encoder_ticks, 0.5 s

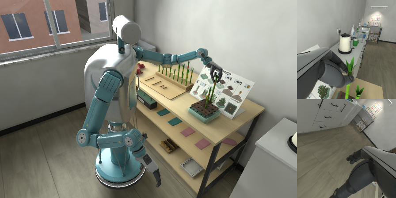R joints -18 27 38 129 25 -83 23, 324 -502 58, 0 -1 -100, 82 -58 0, 96, tips 15 -12 123, 21 106 124, 4 106 125. L joints 74 23 -37 69 69 -65 35, 675 103 289, -3 -69 -72, -100 8 -4, 0, tips 16 -38 124, 16 -59 125, 7 -45 62. Torso joints 296. Base. Camera 372 -1024 879, -10 81 -57, 99 14 2
1849,2355,2482,3517,2332,1107,2314,96,15,-12,123,21,106,124,4,106,125,2892,2313,1632,2835,2835,1308,2449,0,16,-38,124,16,-59,125,7,-45,62,296,0,0,2048

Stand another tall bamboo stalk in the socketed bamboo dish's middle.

1849,2355,2482,3517,2332,1107,2314,96,15,-12,123,21,106,124,4,106,125,2874,2315,1632,2839,2833,1321,2442,0,17,-48,121,18,-51,122,7,-45,62,296,0,0,2048
